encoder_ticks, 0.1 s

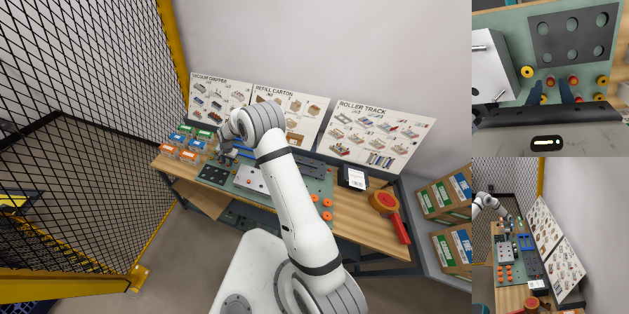R joints -51 54 87 0 40 47, 444 470 841, -1 0 -100, -6 100 0, 33. Torso joints 549. Base. Camera -10 184 1574, 55 28 -79, 46 -89 0
1472,2657,3038,2053,2499,2582,33,549,0,0,2048

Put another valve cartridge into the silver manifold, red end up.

1473,2672,3035,2053,2488,2581,33,549,0,0,2048
